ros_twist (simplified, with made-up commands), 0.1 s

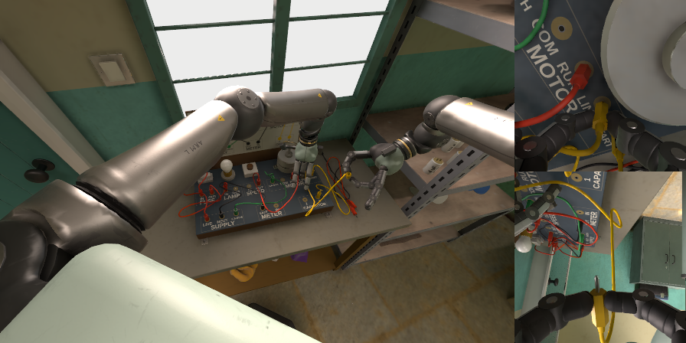R 568 -79 215, -49 69 -54, -73 -66 -18, 8, tips 0 -15 129, 23 96 134, 0 11 130, -23 96 134. L 668 54 73, -4 -7 -100, 100 9 -5, 5, tips 0 12 144, 23 -87 141, 0 -10 146, -23 -79 145. Base. Head 22 50. Camera 127 28 684, 59 24 -77, 38 -93 0

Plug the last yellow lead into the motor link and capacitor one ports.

right_twist: {linear: {x: 0.000, y: 0.000, z: 0.000}, angular: {x: 0.00, y: 0.00, z: 0.00}}
right_gripper: {position: 0.000}
right_thumb: {thumb_x: 0.000, thumb_y: 0.000, thumb_z: 0.000}
right_index: {index_x: 0.000, index_y: 0.000, index_z: 0.000}
right_middle: {middle_x: 0.000, middle_y: 0.000, middle_z: 0.000}
right_ring: {ring_x: 0.000, ring_y: 0.000, ring_z: 0.000}
left_twist: {linear: {x: 0.007, y: 0.004, z: -0.034}, angular: {x: 0.00, y: 0.00, z: 0.00}}
left_gripper: {position: 0.000}
left_thumb: {thumb_x: 0.000, thumb_y: 0.000, thumb_z: 0.000}
left_index: {index_x: 0.000, index_y: 0.000, index_z: 0.000}
left_middle: {middle_x: 0.000, middle_y: 0.000, middle_z: 0.000}
left_ring: {ring_x: 0.000, ring_y: 0.000, ring_z: 0.000}
cmd_vel: {linear: {x: 0.000, y: 0.000}, angular: {z: 0.00}}
head: {pan: 0.00, tilt: 0.00}
